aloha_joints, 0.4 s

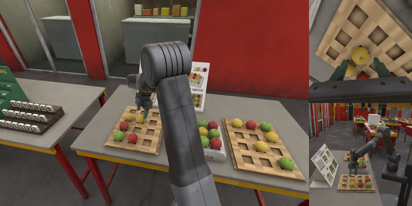R joints -58 44 70 9 58 75, 411 487 70, -4 19 -98, -38 -91 -16, 67. Torso joints 439. Base. Camera -96 52 626, 67 45 -59, 56 -83 0
[-1.004, 0.769, 1.223, 0.156, 1.015, 1.315, 0.61, 0.439, 0.000, 0.000, 0.000]

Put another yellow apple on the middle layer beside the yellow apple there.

[-1.008, 0.793, 1.235, 0.162, 0.973, 1.311, 0.61, 0.439, 0.000, 0.000, 0.000]
